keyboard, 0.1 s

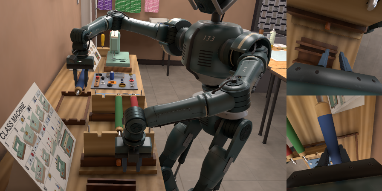R -252 432 1202, 0 100 1, -100 0 -9, 31. L -8 568 792, -2 97 26, 100 0 9, 32. Base. Camera 651, 2 37 93, 100 -5 0

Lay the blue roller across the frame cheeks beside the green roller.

R> d12 r3 s19 x31
